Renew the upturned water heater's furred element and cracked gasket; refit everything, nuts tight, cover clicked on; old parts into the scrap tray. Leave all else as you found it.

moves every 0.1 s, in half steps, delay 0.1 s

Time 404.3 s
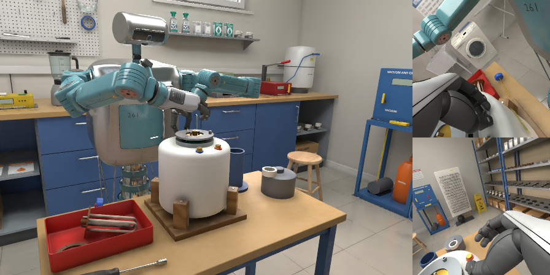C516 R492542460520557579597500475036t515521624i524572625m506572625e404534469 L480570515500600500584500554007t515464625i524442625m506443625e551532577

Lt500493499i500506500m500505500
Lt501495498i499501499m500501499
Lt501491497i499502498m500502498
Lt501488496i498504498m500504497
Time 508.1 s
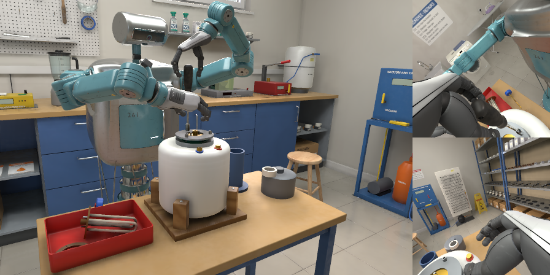C516 R492542460520557579597500476046t515516624i521577626m504577625e402529469 L486515506501600501593499536056t515489624i522418625m504418625e539506562

L500502498m500505500
Lt500495500i500505500m500505500
Lt500496500i500505500m500505500
Lt500496500i500505500m500505500
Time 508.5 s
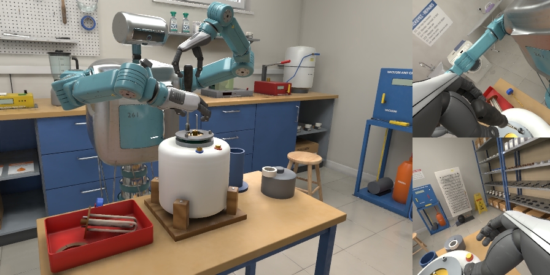C516 R492542460520557579597500476046t515516624i521577626m504577625e402529469 L486515505501600500593499536046t515484624i522423625m504423625e539506562

Lt500496500i500505500m500505500
Lt500496500i500504500m500505500
Lt500496500i500504500m500505500
Lt500496500i500504500m500505500
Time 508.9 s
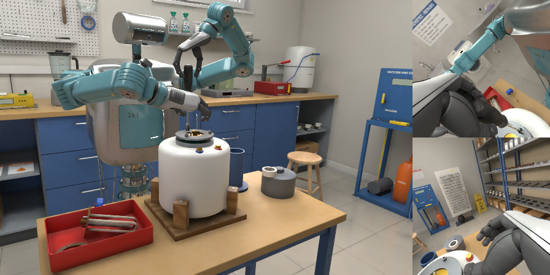C516 R492542460520557579597500476046t515516624i521577626m504577625e402529469 L486515505501600500593499536036t515480624i521429625m504429625e539506562

Lt500496500i500504500m500505500
Lt500496500i500504500m500505500
Lt500496500i500504500m500505500
Lt499500500i500505500m500500499
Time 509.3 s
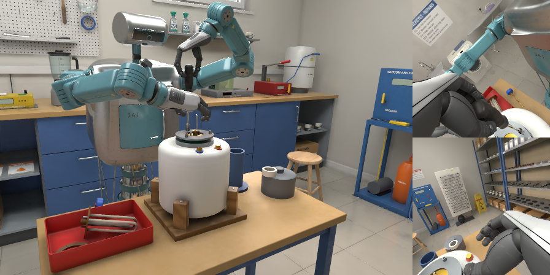C516 R492542460520557579597500476046t515516624i521577626m504577625e402529469 L486515505500600500593499536027t516476625i521433625m504434626e539506562

Lt500493499i499503499m500502499
Lt501480494i499510496m500506497
Lt503469489i499516494m500510496
Lt502476492i499514495m500508497
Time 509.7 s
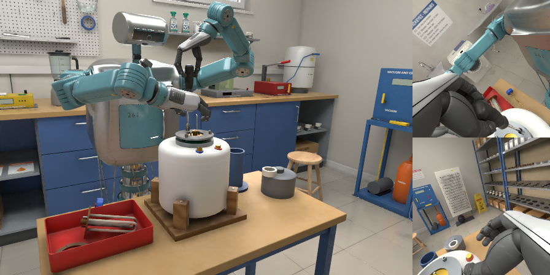C516 R492542460520557579597500476046t515516624i521577626m504577625e402529469 L486515505501600500593499536025t515475625i521435625m504435625e539506562

Lm501509497
L500496502i499515495
L500492502
hold
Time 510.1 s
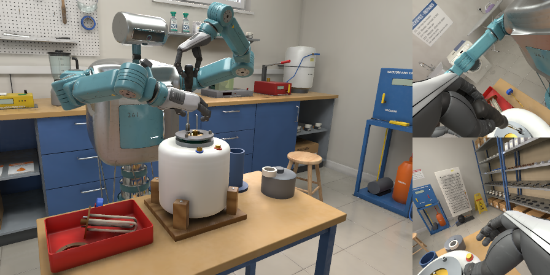C516 R492542460520557579597500476046t515516624i521577626m504577625e402529469 L486515506500600500593499536023t515473624i521435625m504435625e539506562

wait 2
Lt501488497i500507498m500505498
Lt500501500i500501500m500501500
Li500499500m500499500
Lt500501500i500498500m500498500
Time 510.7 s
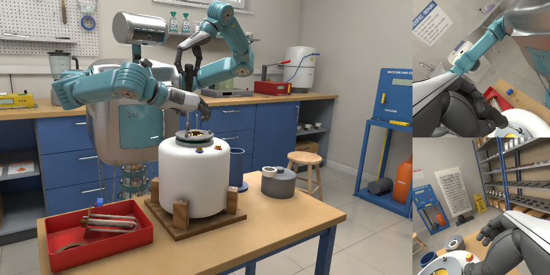C516 R492542460520557579597500476046t515516624i521577626m504577625e402529469 L486514506500600500593500536024t515475624i522435625m504435625e539506562

Lt500501500i500497500m500497500
Lt500502500i500497500m500497500
Lt500506500i500493500m500492500
Lt500505500
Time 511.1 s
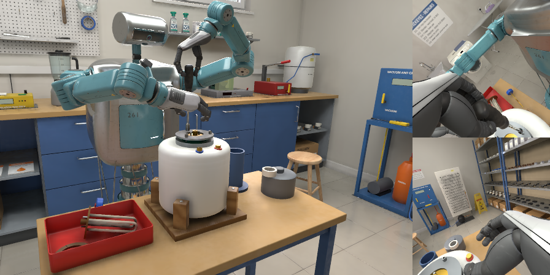C516 R492542460520557579597500476046t515516624i521577626m504577625e402529469 L486514506500600500593499536029t515477624i522432625m504432625e539506562

Lt500503500m500495500
hold
L502500498507482509500
L506502495520448524500
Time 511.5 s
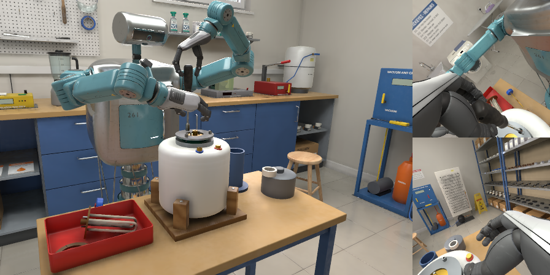C516 R492542460520557579597500476046t515516624i521577626m504577625e402529469 L486514506501600500593499536040t515481624i522426625m504426625e539506562

L510504495532424537500
L510504497534416541500e531514551
L508502497534416541500e528508558
L508504499534416543500e526504564
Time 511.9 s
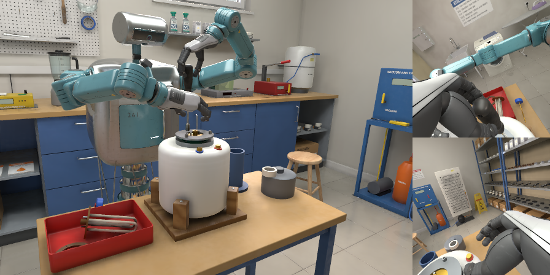C516 R492542460520557579597500476046t515516624i521577626m504577625e402529469 L487515505475596514566506575040t515481624i522426625m504426625e544508569

L506504499527434534500t500494500i500504500m500505500
L504502500514466517500
Lt500494500i500504500m500505500
Lt500495500i500504500m500505500
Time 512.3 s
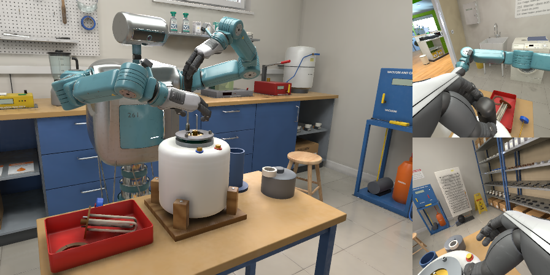C516 R492542460520557579597500476046t515516624i521577626m504577625e402529469 L487515505448584514525500597033t515477624i522429625m504429626e548509578

Lt500501500i500504500m500505500
Li500499500m500505500
Lt501490498i499506499m500503499
Lt503466488i499519494m500508496
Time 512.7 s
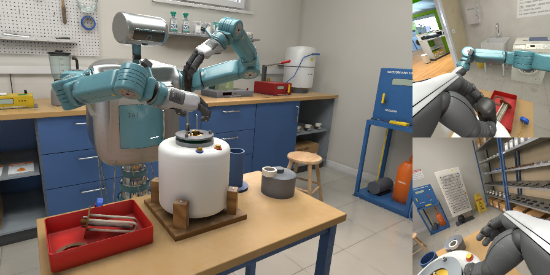C516 R492542460520557579597500476046t515516624i521577626m504577625e402529469 L487515505448584513525500597030t515477625i522431625m504434626e548509579

Lt506451476i499531488m500514493
Lt505459481i499527490m501514494
L500498500m501515494
L500494502t507455477i504531487m502517493
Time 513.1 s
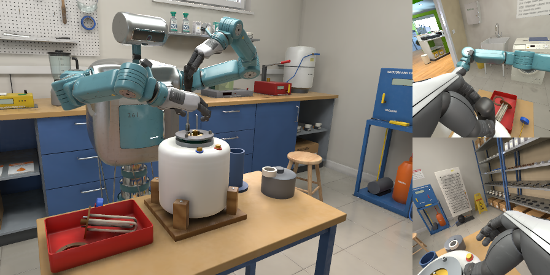C516 R492542460520557579597500476046t515516624i521577626m504577625e402529469 L487515505448584513525500597025t514473624i516432625m502434625e548509578

L500492500500512500500t507454475i499533486m501518492
L498490496500532502500t508450470i497536483m501520491
L495490494500550502500t507449469
L495490494498558502500m502518492
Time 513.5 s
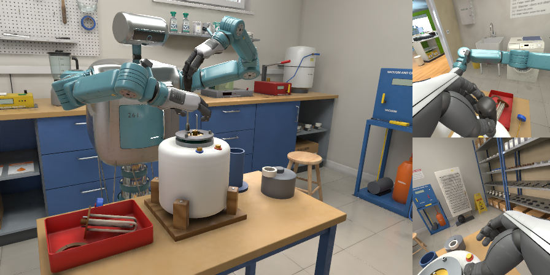C516 R492542460520557579597500476046t515516624i521577626m504577625e402529469 L487515505450584519534499594024t516473624i523432625m503435625e548510575

L496490498498550502500m502517492
L496490500500528502500
Lt501447467m502515493
hold
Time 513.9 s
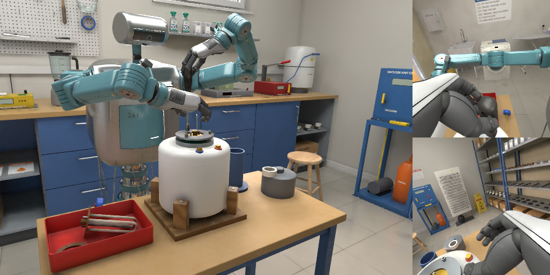C516 R492542459520557579597500476046t515516624i521577626m504577625e402529469 L487515504457584532560501580024t521474625i521433625m502438624e544512565

hold
Lt500456479i499527489m502511495
Lt498484496i500510498m501504499
Lt500501500i501500500m500499500
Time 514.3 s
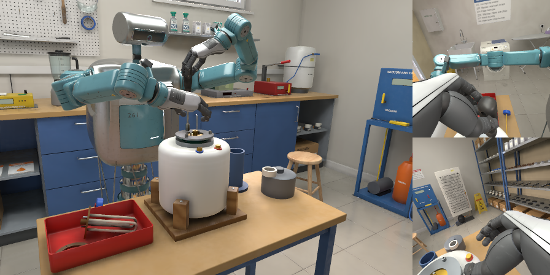C516 R492542460520557579597500476046t515516624i521577626m504577625e402529469 L487515504457584532561501580024t521474625i518433625m502437624e544512565

Lt501501500i501499500m500499500
L498494502t501501500i501498500m500498500
Lt501501500i501498500m500497500
Lt499505499i502495500m500494500
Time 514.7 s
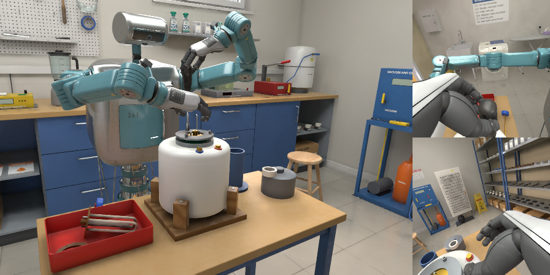C516 R492542460520557579597500476046t515516624i521577626m504577625e402529469 L486513505457584533562501579029t521477625i519430625m502436624e543511565

Lt497508499i502490500m501491501
Lt495505499i501493500
Lt496501500i500497500m502495501
L500500500498506498500t497498500i500502500
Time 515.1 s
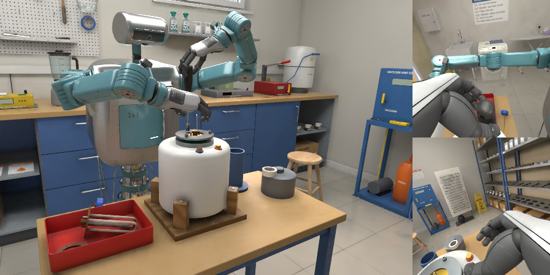C516 R492542460520557579597500476046t515516624i521577626m504577625e402529469 L486513505457584534562500578044t518483624i521422625m503427625e543511564

L498500500483534494500i500504500
L496500500469564489500e472492458
L492502501463578487500t499499500
L492500503461582488500
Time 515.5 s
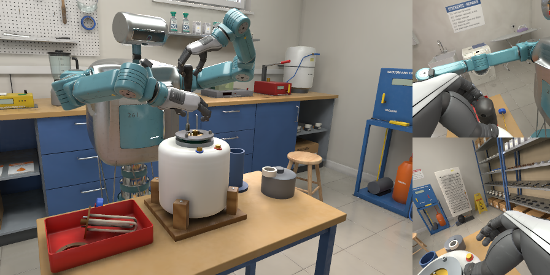C516 R492542460520557579597500476046t515516624i521577626m504577625e402529469 L487514505472591531583507555041t516481624i521425625m504426625e540511560

L494502505461584488500
L494500505461582488500
L494500505460582486500e463484469
L497502506463578487500t500498500i500503500m500503500e472472483
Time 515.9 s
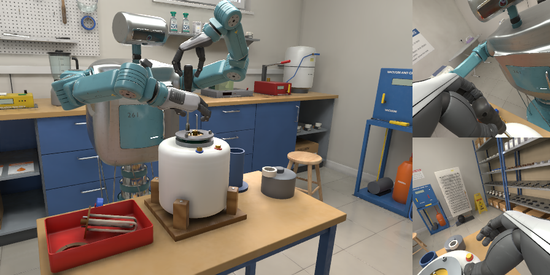C516 R492542460520557579597500476046t515516624i521577626m504577625e402529469 L486514505494599514600507496040t515481624i521426625m504426625e531510550

L498502504475550492500t500495500i500505500m500505500
hold
Lt500496500i500505500m500505500
Lt500496500i500505500m500505500
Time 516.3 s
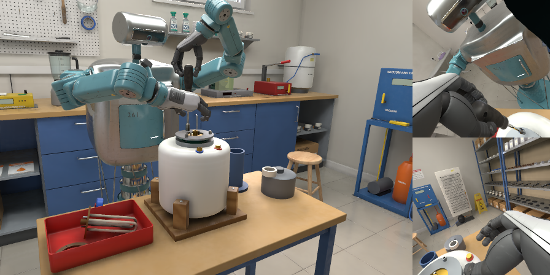C516 R492542460520557579597500476046t515516624i521577626m504577625e402529469 L486515505500600499594500467032t515477624i521430625m504430625e527506547

Lt500496500i500505500m500505500
Lt500501500i500499500m500505500
Lm500505500
Lt500499500i500502500m500501500
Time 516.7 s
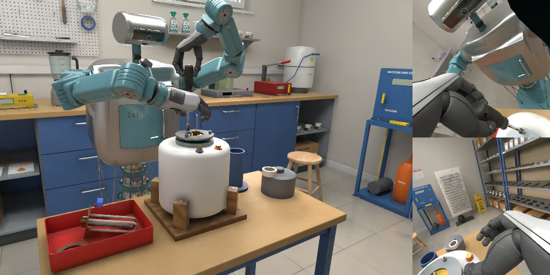C516 R492542460520557579597500476046t515516624i521577626m504577625e402529469 L486515505500600500594500467028t515477625i521432626m504436625e527506547

Lt501485497i499510498m500502499
Lt502477494i499515496m500504498
Lt501481495i499512497
L500498500t501479494i499514496m500506497
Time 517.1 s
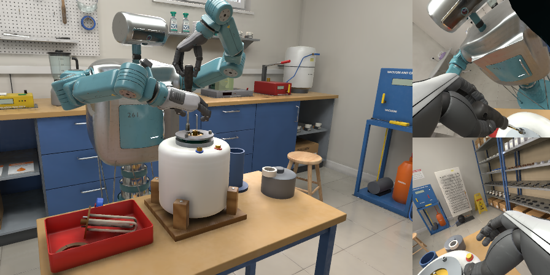C516 R492542460520557579597500476046t515516624i521577626m504577625e402529469 L486515505500600500594500467024t515474624i521433626m504436625e527506547

L500490500t502477493i499516495m500507497
L500484500t502476493
L500478502t502473491i499519494m501508497
L500480502i499519493m501509496e492478501
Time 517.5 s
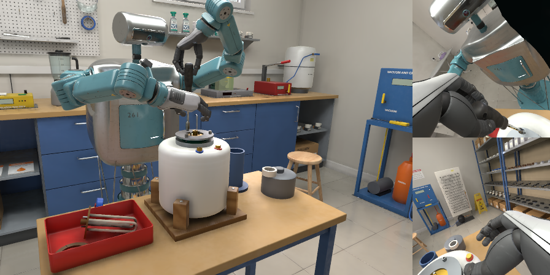C516 R492542460520557579597500476046t515516624i521577626m504577625e402529469 L486513505500600500594500467024t515474624i521433626m503437625e527505547

L500486500t503472490
Lt503470489i499521493
Lt504468487i499522492m501510496
hold
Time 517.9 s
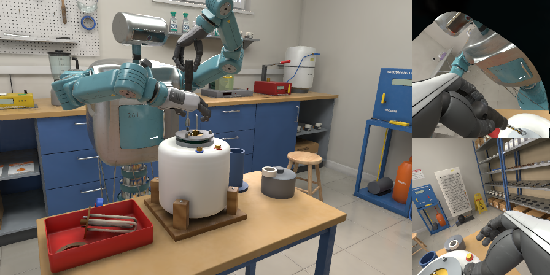C516 R492542460520557579597500476046t515516624i521577626m504577625e402529469 L486510505500600500594500467023t515473624i521434625m504437625e526503548

hold
L510498495500464500500
L519498488500428500500
L527496487500412500500e552498559
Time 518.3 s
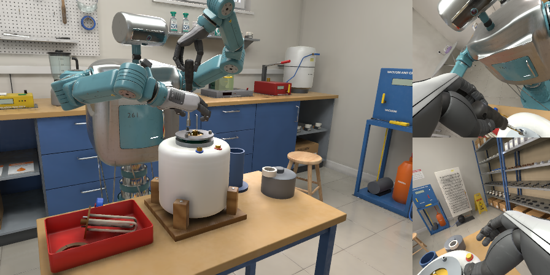C516 R492542460520557579597500475046t515516624i521577626m504577625e402529469 L487510504501600500599499484023t515473624i521434625m504436625e527503549

L525496488500412500500e546490564
L523496486500412500500e540490566
L525496486500412500500e532486561
L525496488500412500500e523482556
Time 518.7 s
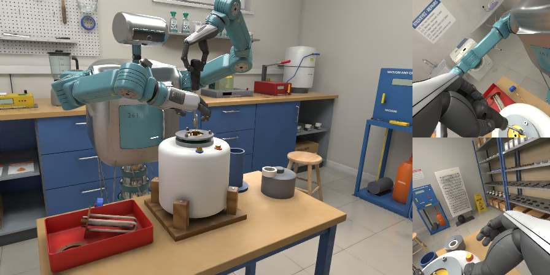C516 R492542460520557579597500476046t515516624i521577626m504577625e402529469 L492510501501600501589499546023t515473624i521434625m504436625e537501562

L525496488500412500500e515476551
L523496488500412500500e506472544
L523496486500412500500e497466536
L525496486500412500500
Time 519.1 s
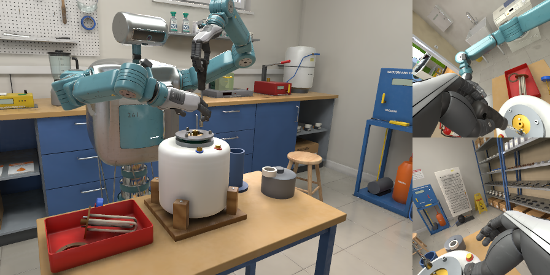C516 R492542460520557579597500476046t515516624i521577626m504577625e402529469 L498509498501600501543499590023t515473624i521434625m504436625e541497572

L525496486500412500500
L523496486498412500500
L521496488498414500500
L521498490500424500500e467462489
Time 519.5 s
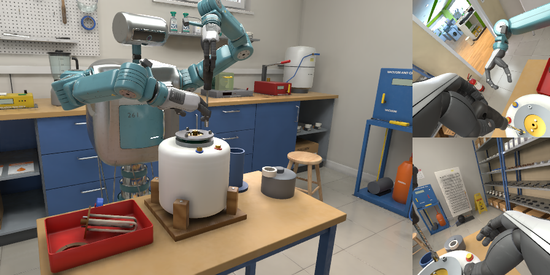C516 R492542460520557579597500476046t515516624i521577626m504577625e402529469 L503509495500600501481499598023t515473624i521434625m504436625e538489575

L517500490500436500500e468468485
L511500493500454500500e477480486
L508502495500470500500e485490487
L506506497500486500500e493496495
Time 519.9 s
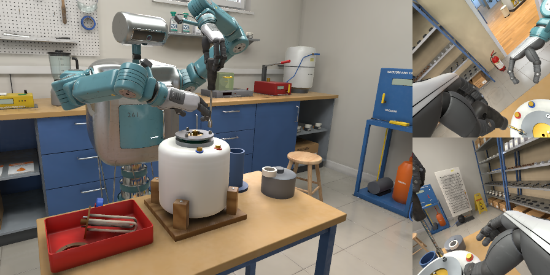C516 R492542460520557579597500476046t515516624i521577626m504577625e402529469 L506509494499600501443499582023t515473624i521434625m504436625e531483572

L502508500500496500500
L498506500
L500506500
hold
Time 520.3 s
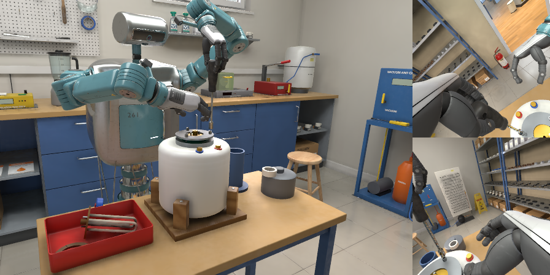C516 R492542460520557579597500476046t515516624i521577626m504577625e402529469 L506510493499600501439499580023t515473624i521434625m504436625e531482572

L500502500
hold
hold
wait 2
L498500502
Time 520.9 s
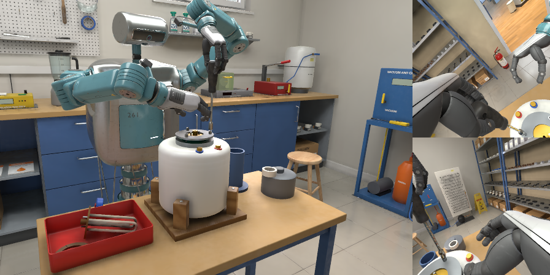C516 R492542460520557579597500476046t515516624i521577626m504577625e402529469 L506511493499600501440499580023t515473624i521434625m504436625e531483572

hold
L498500502
L498502500
L500504500
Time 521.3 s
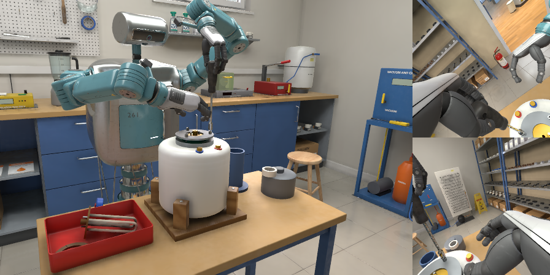C516 R492542460520557579597500476046t515516624i521577626m504577625e402529469 L506511494499600501440499580023t515473624i521434625m504436625e531483572

L500508500
L500508500500506500500
L500504500500534500500
L500504500500564500500
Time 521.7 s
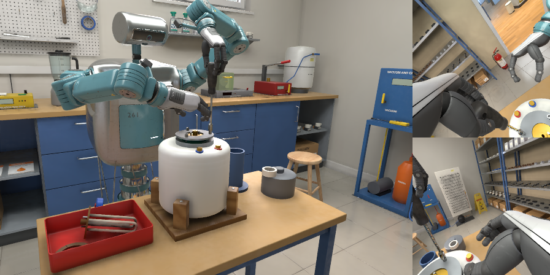C516 R492542460520557579597500476046t515516624i521577626m504577625e402529469 L506512494499600501443499582023t515473624i521434625m504436625e532483572

L502504502500580500500
L500504502500582500500e534540515
L500504500502582500500
L500504500502578500500
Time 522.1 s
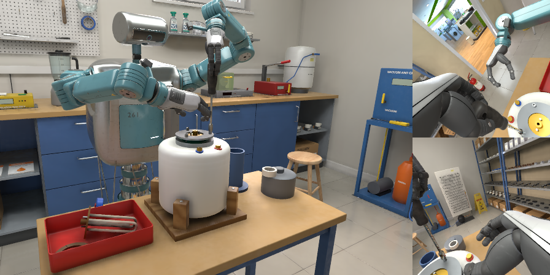C516 R492542460520557579597500475046t515516624i521577626m504577625e402529469 L506512494500600501496499600023t515473624i521434625m504436625e539491575

L500504500500550502500
L502504500500520502500
hold
L500504500
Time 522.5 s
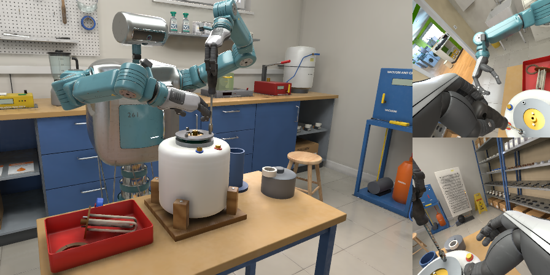C516 R492542460520557579597500476046t515516624i521577626m504577625e402529469 L506512494500600501526499597023t515473624i521434625m504436625e542496574

hold
L500504500502516500500
L500504500502548500500
L500504500502572500500
L500504500500582500500e490518461
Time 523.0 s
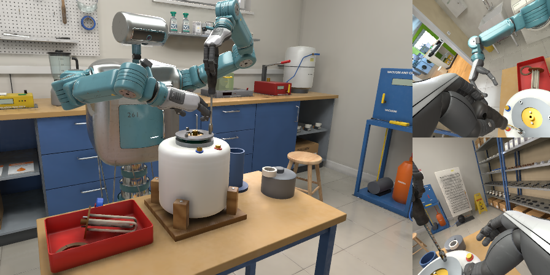C516 R492542460520557579597500476046t515516624i521577626m504577625e402529469 L506512494501600501540499592023t515473624i521434625m504436625e542498572

L500504500500566500500
hold
L500504500502510500500
hold
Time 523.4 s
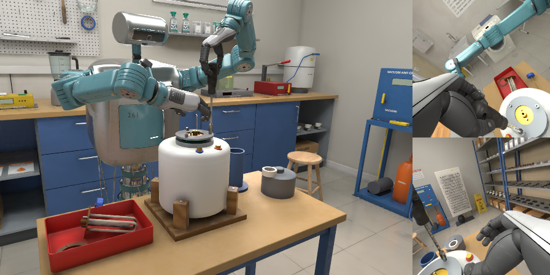C516 R492542460520557579597500476046t515516624i521577626m504577625e402529469 L506512494501600501575499567023t515473624i521434625m504436625e540501566

hold
L502498500
L502492500
L500490500
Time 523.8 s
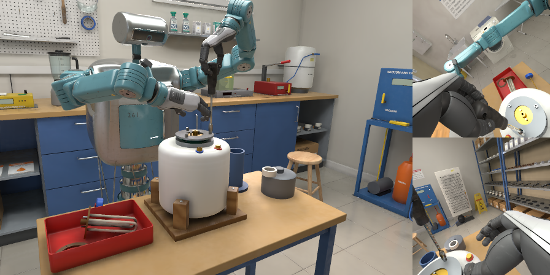C516 R492542460520557579597500476046t515516624i521577626m504577625e402529469 L506512494501600501575499566023t515473624i521434625m504436625e540501565

hold
hold
L500498500
hold
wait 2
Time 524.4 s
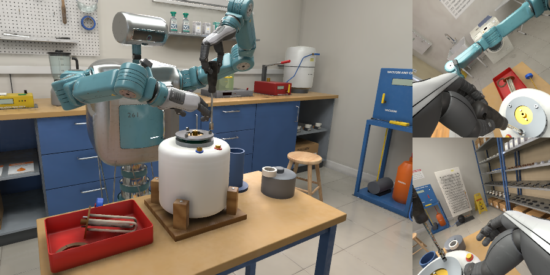C516 R492542460520557579597500476046t515516624i521577626m504577625e402529469 L506511494501600501575498566023t515473624i521434625m504436625e539500565

hold
L498498498
L496498498
Lt503469488m500511495
L498500500
L498502500
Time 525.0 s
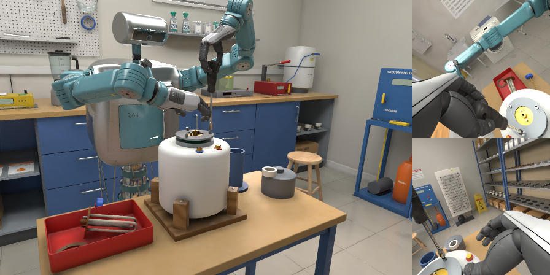C516 R492542460520557579597500476046t515516624i521577626m504577625e402529469 L505510494501600501575498566023t515473624i521434625m504436625e539500565

hold
hold
hold
hold
hold
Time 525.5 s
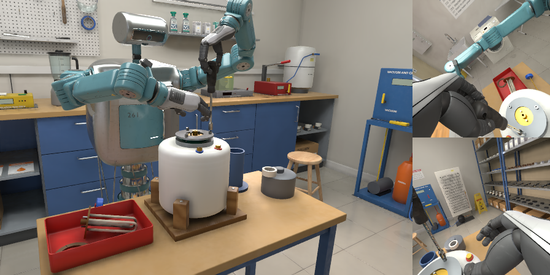C516 R492542460520557579597500476046t515516624i521577626m504577625e402529469 L505511494501600501575498566023t515473624i521434625m503437625e539500565

L498502502
hold
L498502502
L500504500
L500506500
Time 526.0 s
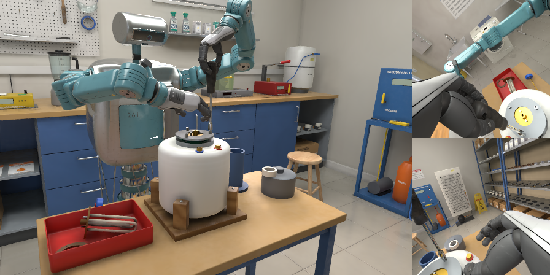C516 R492542460520557579597500476046t515516624i521577626m504577625e402529469 L505511494501600501575498566023t515473624i521434625m503437625e539500565

L500506500500502500500
L500506502500516500500
L500506502500534500500
L502506500500554500500
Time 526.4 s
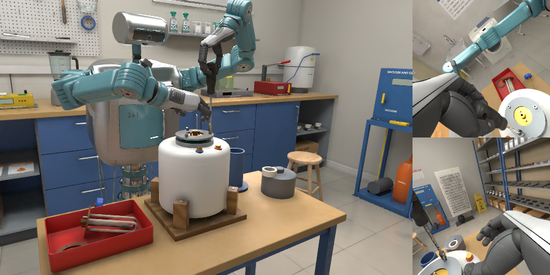C516 R492542460520557579597500476046t515516624i521577626m504577625e402529469 L505512494501600501578499562023t515473624i520434625m503437625e539501565

L502506502502568500500
L500506502502574498500
L500506502500570498500
L500506500500546500500
